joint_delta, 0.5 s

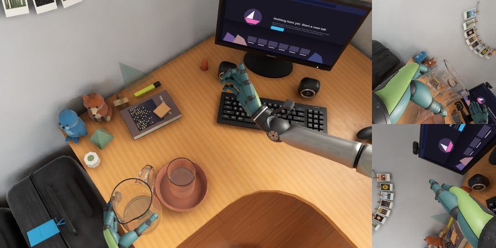R joints 49 16 -79 61 79 32 83, 686 52 212, 29 91 29, 96 -27 -11, 0, tips 64 96 80, 23 80 105, 5 84 111, -13 78 106, -31 68 91. L joints -46 20 19 121 -12 10 129, 368 354 188, 79 -62 -3, -61 -79 3, 96, tips 13 12 123, 20 -104 125, 2 -101 125, -14 -104 122, -28 -105 102. Camera 177 246 981, 45 -7 -89, -17 -99 -1

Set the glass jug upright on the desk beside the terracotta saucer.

R500501500501500500499500t500500499i500500500m500500500r500500499l500500500 L522477485449496544479489t508455503i500518504m502516500r500504501l500500500
